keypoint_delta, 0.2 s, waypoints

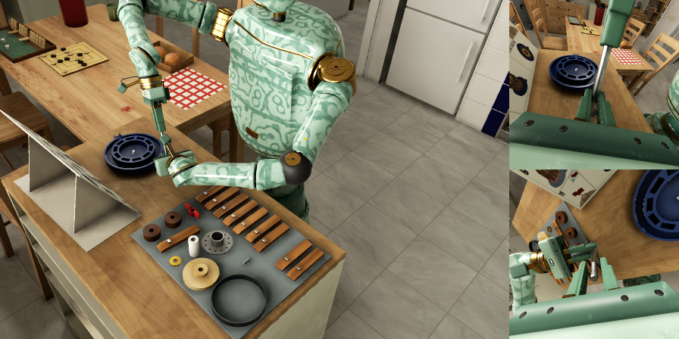R -254 816 1102, 18 90 -39, -38 43 82, 24. L -236 897 1063, -39 42 82, 90 0 43, 11. Base. Camera 1033, 2 66 75, 100 -4 0

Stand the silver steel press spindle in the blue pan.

R500502500500499500501499500 L500500500490499495510499505 B500500500
